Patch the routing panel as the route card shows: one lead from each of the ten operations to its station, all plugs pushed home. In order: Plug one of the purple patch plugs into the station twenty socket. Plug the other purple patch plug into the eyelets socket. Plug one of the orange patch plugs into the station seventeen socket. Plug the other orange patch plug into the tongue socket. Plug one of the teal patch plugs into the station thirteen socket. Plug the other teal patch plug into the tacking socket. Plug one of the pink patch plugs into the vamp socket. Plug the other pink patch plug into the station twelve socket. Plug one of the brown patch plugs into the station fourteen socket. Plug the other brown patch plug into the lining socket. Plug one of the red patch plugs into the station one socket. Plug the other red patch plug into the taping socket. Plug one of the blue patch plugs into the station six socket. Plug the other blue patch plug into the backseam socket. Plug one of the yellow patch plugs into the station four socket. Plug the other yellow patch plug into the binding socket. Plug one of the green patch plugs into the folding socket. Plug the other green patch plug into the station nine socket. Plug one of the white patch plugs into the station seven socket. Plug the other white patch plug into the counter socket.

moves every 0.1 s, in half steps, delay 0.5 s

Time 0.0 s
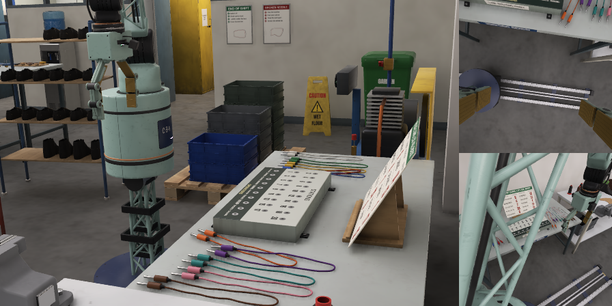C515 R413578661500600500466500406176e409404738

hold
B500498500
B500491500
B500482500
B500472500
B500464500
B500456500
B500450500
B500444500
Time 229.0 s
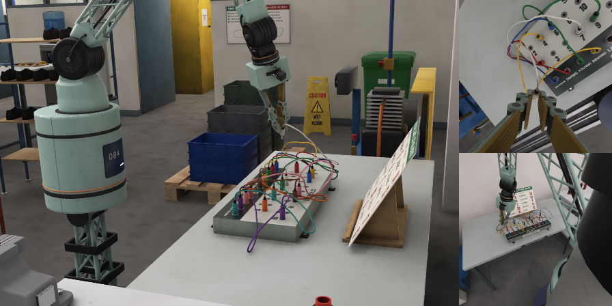C515 R539605722521596520411527464014e473418714

R442518400462490492500
R446516400464492493500
R451518400465492495500
R459540411468492499500
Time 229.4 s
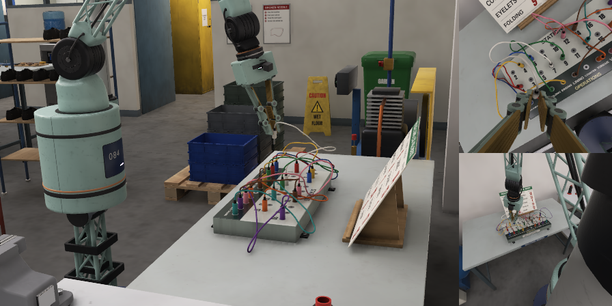C515 R528602699527596493416521450014e464411712

R468568432471490502500
R483582459478486502500
R492578486482486502500
R496562499489490502500
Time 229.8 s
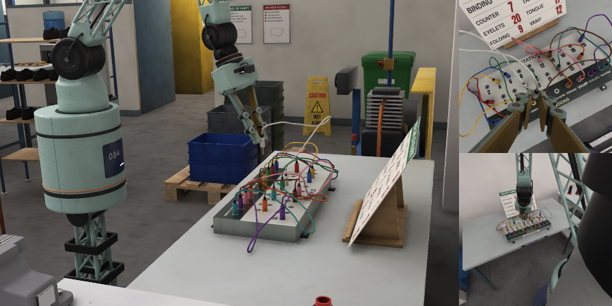C515 R518604680534591477421514440014e464412707

R499546502495494502500
R499526502
hold
R500502500499500502500
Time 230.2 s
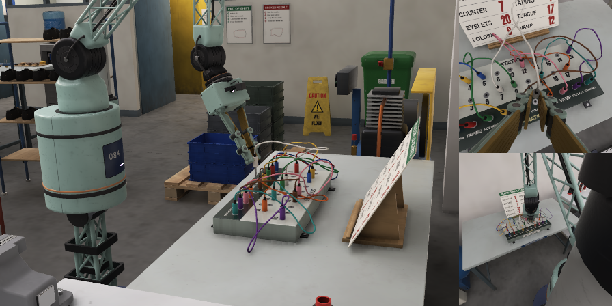C515 R512618668537586466428504431014e477424698

hold
hold
hold
hold
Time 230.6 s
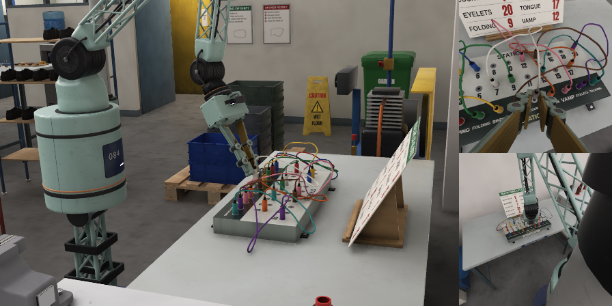C515 R512626668538585464431501428014e488436696

hold
R500502500
R500512500
R502522501
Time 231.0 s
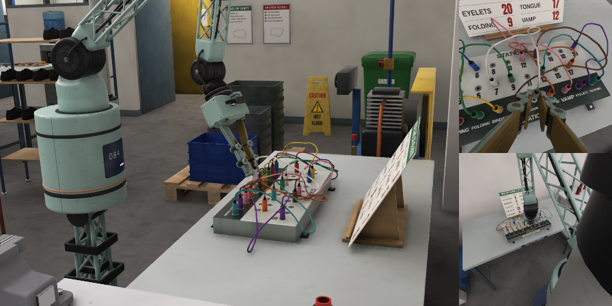C515 R512626668537586464431500428014e488436696

R502526501
R500524500
R500522500
R500522500
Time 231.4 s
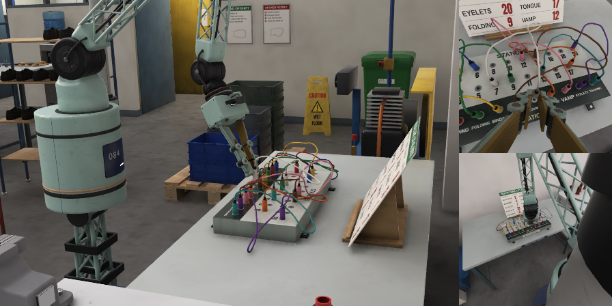C515 R512626668537586464431500428014e488436696

R500522500
R500524500
R500524500
R499526502
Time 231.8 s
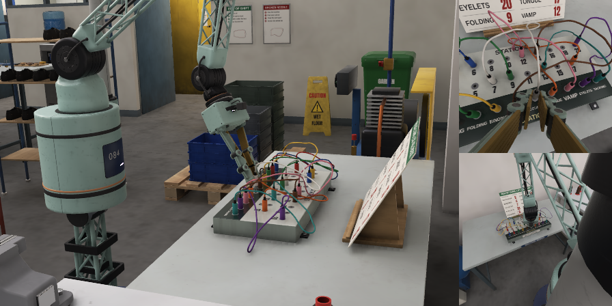C515 R512632668537586464431500428014e492441695

R500522500
R500514500
R500504500
R500498500
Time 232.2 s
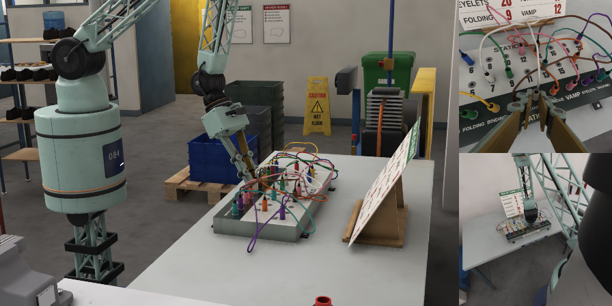C515 R512635668538585463431500428014e496446695

hold
R500498500
hold
hold
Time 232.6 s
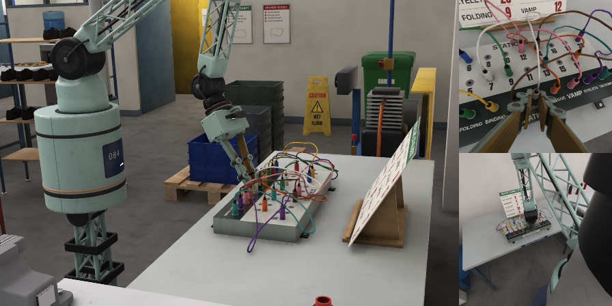C515 R512637668538585463430500428014e498449694

R500498500500500500510
R500498500500500500507
hold
R499498502
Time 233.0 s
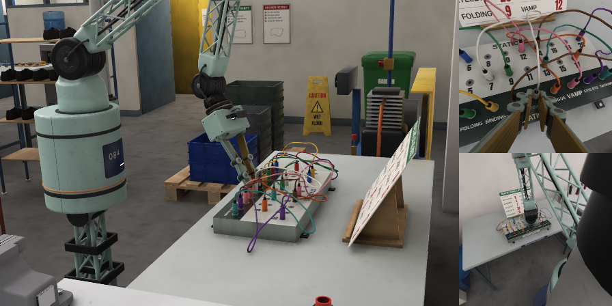C515 R512637668537586464431500428014e497448694

R496488505501498498500
R488468510503496499500
R485442511504492500500
R488422508507486498500
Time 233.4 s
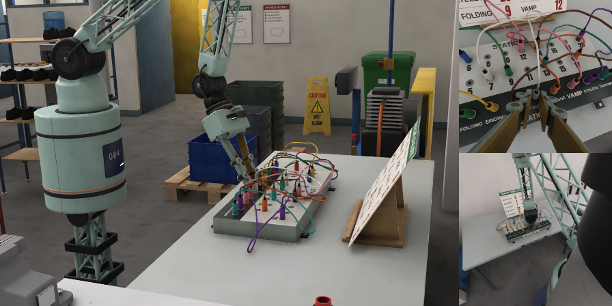C515 R512637668537586464431500428021e497448694

R493410502509480499500
R495406496509480499500
R502408490505478498500
R508408484503478497500
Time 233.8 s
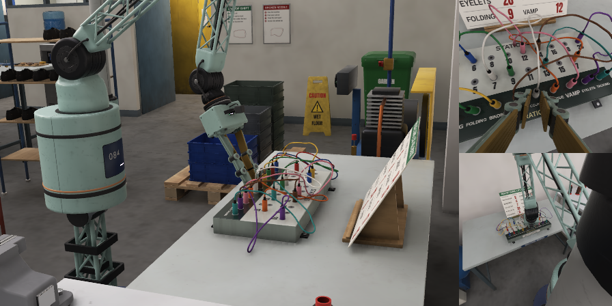C515 R511632670538586466432501427021e494444694

R513408477500478496540
R515408473497476497540
R515418472494478498540
R517428472493480497540
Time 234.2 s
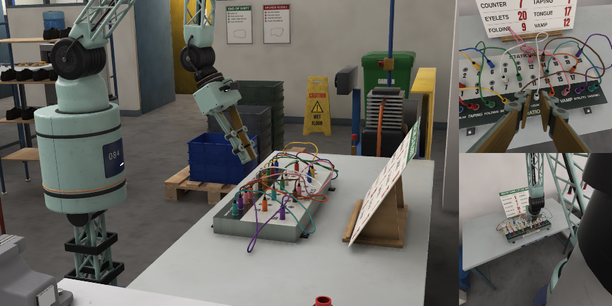C515 R510610670544587476444505417021e469419691

R512446479493486497540
R510462485494492498540
R507478492496496499540
R501490496498500499540
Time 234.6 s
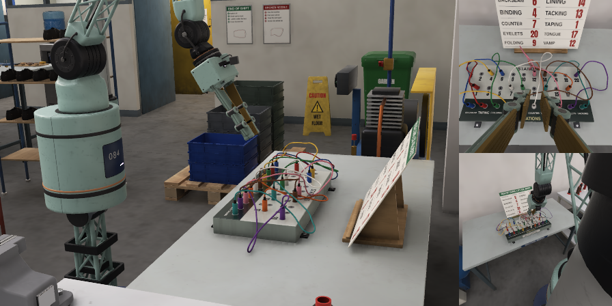C515 R512593665548585481457504410030e451407692

R501498498501500498540
R500502500501500498532
R500502500
hold
